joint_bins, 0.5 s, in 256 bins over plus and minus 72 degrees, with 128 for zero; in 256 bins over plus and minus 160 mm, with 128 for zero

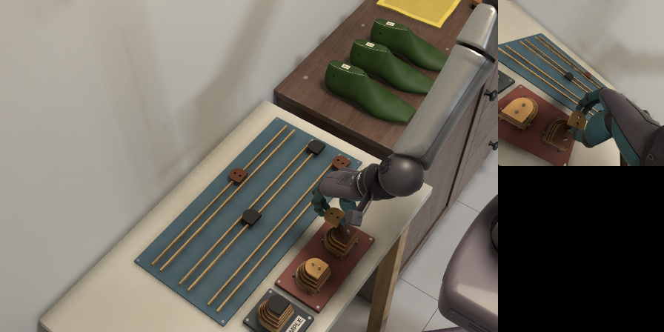R joints 49 66 60 139 38 -59 -68, 411 51 90, 2 0 -100, 100 0 2, 32, tips 16 24 124, 24 71 125, 6 71 125, -10 43 56, -22 41 51. Torso joints 757. Base. Camera 29 710 1211, 42 -46 -78, -79 -61 -6

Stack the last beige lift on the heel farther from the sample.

127 131 125 133 123 122 133 46 128 128 128 128 128 128 128 128 128 128 128 128 128 128 128 128 128 128 128
